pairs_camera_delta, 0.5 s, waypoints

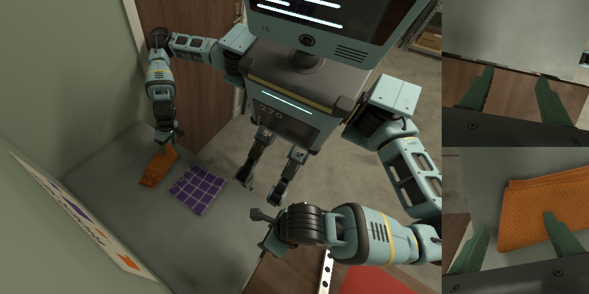R -233 1 955, -8 68 73, -40 65 -65, 69. L 134 259 618, -18 47 86, 58 -65 48, 53. Base. Camera 1617, 2 -59 -81

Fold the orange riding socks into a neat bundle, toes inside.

R: position x=-2 y=+20 z=+19 rotation rx=-0.4 ry=-0.5 rz=-0.2 grip=-21 | L: position x=+0 y=+0 z=+0 | base forward=+0 left=+0 turn_left=+0.1
